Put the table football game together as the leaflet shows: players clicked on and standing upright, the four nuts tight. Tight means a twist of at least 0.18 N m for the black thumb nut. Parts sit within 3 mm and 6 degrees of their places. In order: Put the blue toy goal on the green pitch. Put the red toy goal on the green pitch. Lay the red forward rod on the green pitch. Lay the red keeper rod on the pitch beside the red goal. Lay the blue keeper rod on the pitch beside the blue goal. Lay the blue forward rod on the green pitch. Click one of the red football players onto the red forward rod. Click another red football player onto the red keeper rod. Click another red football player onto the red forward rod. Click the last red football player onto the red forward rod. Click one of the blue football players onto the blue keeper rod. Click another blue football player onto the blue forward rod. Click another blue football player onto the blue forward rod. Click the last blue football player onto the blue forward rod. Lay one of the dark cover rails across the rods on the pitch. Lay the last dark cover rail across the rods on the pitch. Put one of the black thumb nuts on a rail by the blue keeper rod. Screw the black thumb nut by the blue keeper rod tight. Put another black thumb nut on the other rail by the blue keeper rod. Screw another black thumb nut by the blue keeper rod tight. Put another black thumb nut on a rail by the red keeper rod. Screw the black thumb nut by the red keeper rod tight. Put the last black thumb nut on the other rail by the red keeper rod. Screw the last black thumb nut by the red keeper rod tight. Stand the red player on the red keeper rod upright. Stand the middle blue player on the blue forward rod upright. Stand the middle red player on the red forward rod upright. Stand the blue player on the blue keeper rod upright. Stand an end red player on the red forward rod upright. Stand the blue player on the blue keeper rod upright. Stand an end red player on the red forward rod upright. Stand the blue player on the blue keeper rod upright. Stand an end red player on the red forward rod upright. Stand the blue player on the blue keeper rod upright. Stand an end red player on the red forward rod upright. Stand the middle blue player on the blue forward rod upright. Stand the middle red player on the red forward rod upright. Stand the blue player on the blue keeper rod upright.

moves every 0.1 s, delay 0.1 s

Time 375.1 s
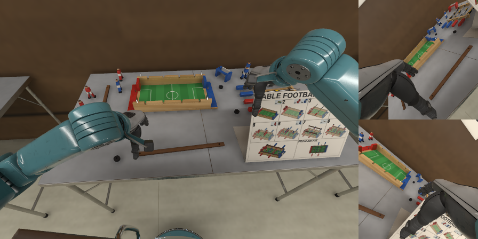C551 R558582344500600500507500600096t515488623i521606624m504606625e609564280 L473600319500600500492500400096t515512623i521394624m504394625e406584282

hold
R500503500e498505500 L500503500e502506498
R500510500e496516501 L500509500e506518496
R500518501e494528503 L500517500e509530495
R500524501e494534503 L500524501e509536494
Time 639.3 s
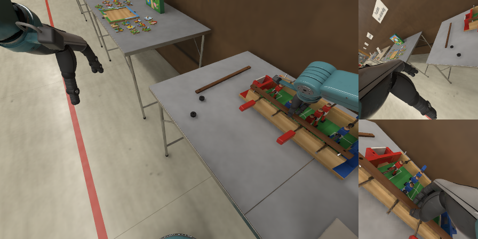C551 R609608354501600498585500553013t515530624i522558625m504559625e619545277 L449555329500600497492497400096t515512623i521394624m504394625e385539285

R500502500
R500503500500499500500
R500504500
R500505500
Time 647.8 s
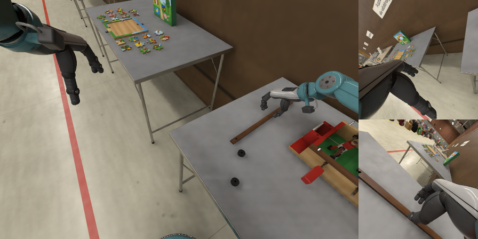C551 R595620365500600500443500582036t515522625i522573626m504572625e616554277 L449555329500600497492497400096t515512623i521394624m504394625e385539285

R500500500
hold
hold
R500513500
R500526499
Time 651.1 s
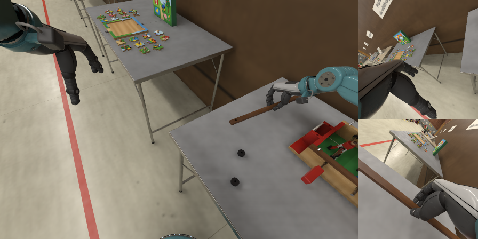C551 R597606368500600500476500597013t514532625i522560626m504561625e619545277 L449555329500600497492497400096t515512623i521394624m504394625e385539285

R502469506500518500500e501481503
R501477505500513500500e499487503
R500486503500508500500t503515496m500495499
R500493501500504500500
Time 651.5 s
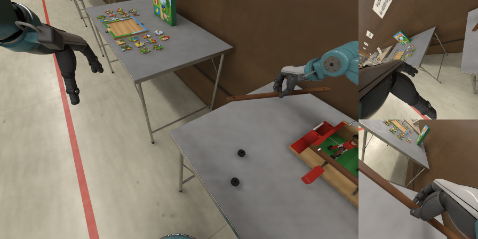C551 R597596371500600500495500600013t514532625i522560626m504561625e619538277 L449554329500600497492497400096t515512623i521394624m504394625e385538285

hold
hold
hold
B498497499
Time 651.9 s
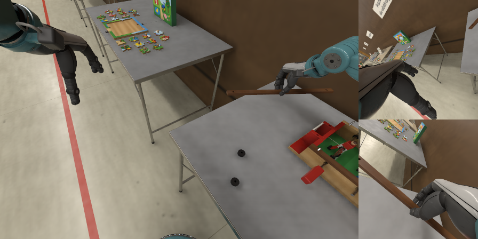C551 R597595371500600500497500600013t515532625i522560626m504561626e619538277 L449555329500600497492497400096t515512623i521394624m504394625e385539285

B494490495
B487480490
B481470485
R502500499 B475462481
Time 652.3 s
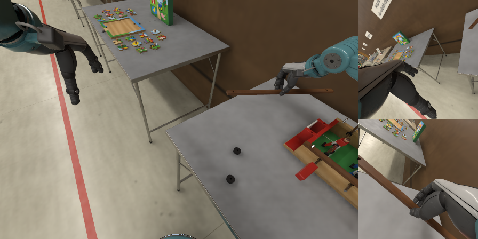C551 R597595370501600500497500600013t515532625i522560626m504561626e622538275 L449555328500600497492497400096t515512623i521394624m504394625e388538284

B471456477
B467451474
B466448473
B466447473
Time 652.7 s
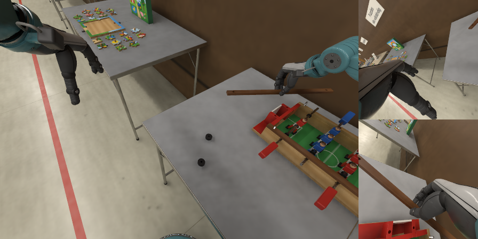C551 R597595371500600500497500600013t515532625i522560626m504561626e623538274 L449555329500600497492497400096t515512623i521394624m504394625e389538284

B467449474
B469453476
B472459479
B477466482
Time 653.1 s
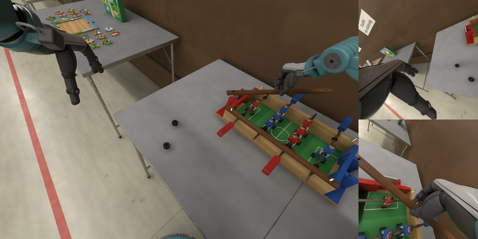C551 R597595371500600500497500600013t515532625i522560626m504561626e619538278 L449554329499600497492497400096t515512623i521394624m504394625e384539285

B483474486
B490484492
B496494497
hold
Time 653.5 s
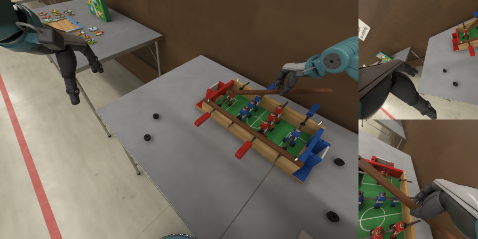C551 R597595371500600500497500600013t515532625i522560626m504561626e619538278 L449554329499600497492497400096t515512623i521394624m504394625e384539285

hold
hold
hold
hold
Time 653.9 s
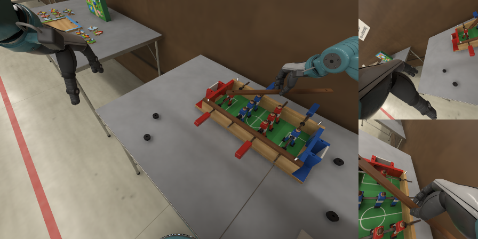C551 R597595371500600500497500600013t515532625i522560626m504561626e619538278 L449555329500600497492497400096t515512623i521394624m504394625e385539285

hold
R501501503500508500500
R503503506500516500500
R504505508500524500500
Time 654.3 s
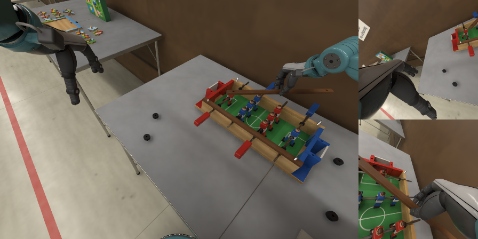C551 R598596372500600500505500600013t515532625i522560626m504561626e618538279 L449555329500600497492497400096t515512623i521394624m504394625e385539285

R505506510500529500500
R506507511500531500500
R506508512500532500500
R506510511500530499500
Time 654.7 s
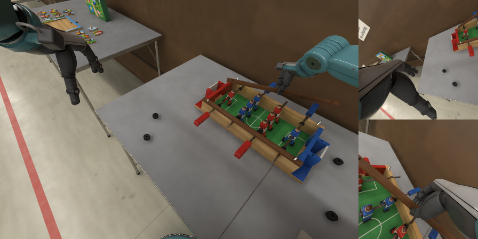C551 R600598376499600499545501589013t515532625i522560626m504561626e610540286 L449555329500600497492497400096t515512623i521394624m504394625e385539285

R505512509501526499500e474504519
R503514506501519499500
R502514504500512500500
R501510502500506500500
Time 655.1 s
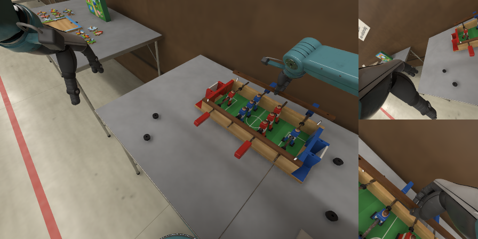C551 R602605379500600500573500568013t515532625i522560626m504561626e601543292 L449555329500600497492497400096t515512623i521394624m504394625e385539285

Ri498490496m500495497
hold
hold
hold
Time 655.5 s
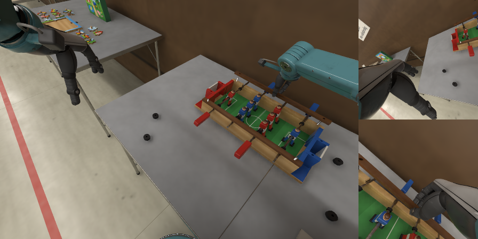C551 R602606380500600500575500567013t515532625i520560625m504560625e600543292 L449555329500600497492497400096t515512623i521394624m504394625e385539285

hold
hold
R499499501
hold
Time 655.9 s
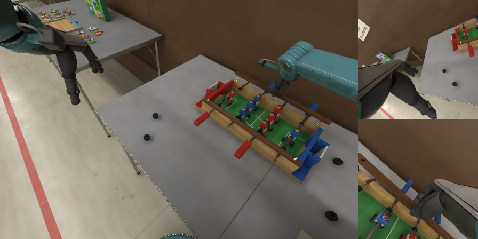C551 R602605380500600500574500567013t515532625i520560625m504560624e600543292 L449555329500600497492497400096t515512623i521394624m504394625e385539285

hold
hold
R500501499500498501500
R500502499501496501500
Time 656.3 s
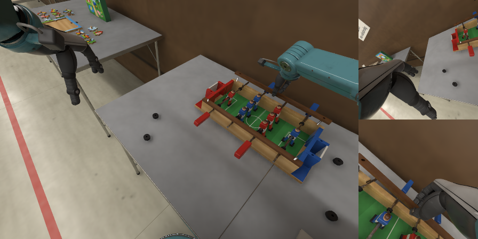C551 R602606380499600500573500568013t515532625i520560625m504560624e600543292 L449555329500600497492497400096t515512623i521394624m504394625e385539285

R500503499501496501500
R500502499501496501500
R499501499
hold
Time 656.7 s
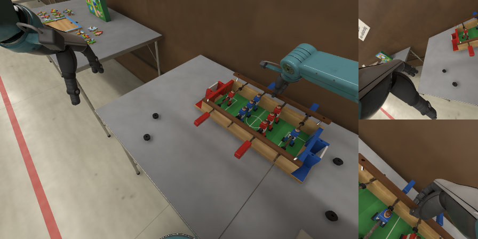C551 R601606379498600502570500572013t515532625i520560625m504560624e603544291 L449555329500600497492497400096t515512623i521394624m504394625e385539285

Rt501515495i500490497m501496499
hold
hold
hold
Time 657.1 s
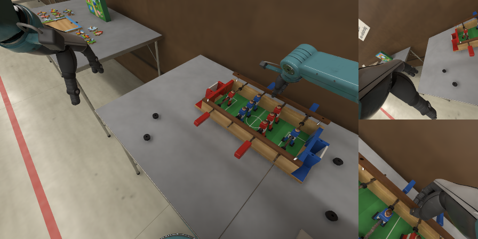C551 R601606379498600501570500571013t515532625i521560626m505561625e603544291 L449555329500600497492497400096t515512623i521394624m504394625e385539285

R500501501
R500503501
R500504500
R501503499
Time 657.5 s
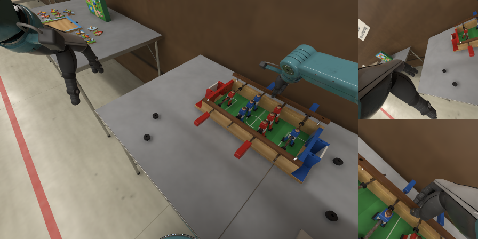C551 R602607380498600501570500571013t515532625i521560626m505561625e602544291 L449555329500600497492497400096t515512623i521394624m504394625e385539285

hold
R501501499
R500502499
R500502500
R501502501
